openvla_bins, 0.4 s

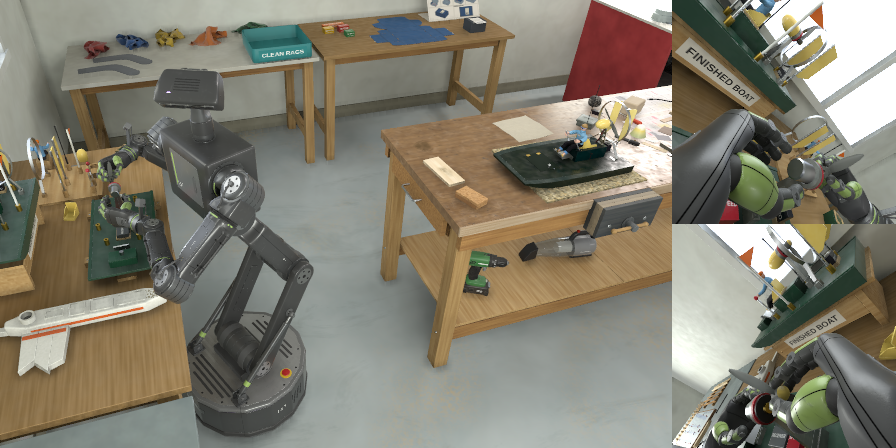R -790 -168 1885, 34 63 -69, -94 20 -28, 7, tips 14 34 124, 24 54 125, 6 59 125, -10 43 56, -22 41 51. L -744 -88 1816, -33 -62 72, 94 -20 27, 37, tips 15 -21 124, 21 -73 125, 4 -73 125, -12 -74 122, -28 -76 109. Base. Camera 1231, 1 -78 -62

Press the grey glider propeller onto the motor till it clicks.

133 135 132 121 135 129 0 128 128 128 128 128 128 128 128 128 128 128 128 128 128 128 127 128 128 128 128 128 100 128 128 128 128 128 128 128 128 128 128 128 128 128 128 128 128 128 128
